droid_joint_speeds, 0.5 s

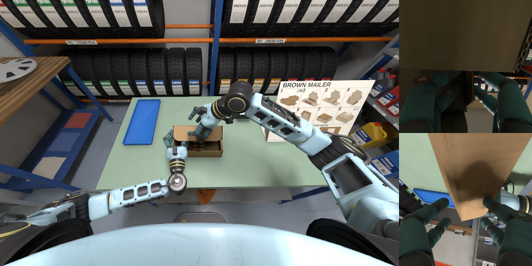R joints 55 33 -59 114 69 -73 -115, 449 20 1074, 17 57 -80, -98 0 -21, 51, tips 18 -33 131, 19 34 131, -19 33 131, -19 -33 131. L joints 17 33 -75 112 -66 -80 11, 465 103 999, 99 11 -1, -11 99 -9, 13, tips 19 16 131, 19 -13 130, -19 -13 131, -19 16 129. Torso joints 802. Base. Head 0 55. Camera 125 1 1491, 57 0 -82, 0 -100 0

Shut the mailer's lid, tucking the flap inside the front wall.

[0.00, 0.00, 0.00, 0.00, 0.00, 0.00, 0.00, 0.55, 0.000, 0.000, 0.000, 0.000, -0.002, -0.001, 0.000, 0.000, 0.000, 0.000, 0.000, 0.000, -0.01, 0.01, 0.00, 0.01, -0.01, -0.01, 0.00, 0.77, 0.000, 0.000, 0.000, 0.000, -0.002, 0.001, 0.000, 0.000, 0.000, 0.000, -0.005, 0.002, 0.000, 0.000, 0.000, 0.000, 0.00, 0.00]
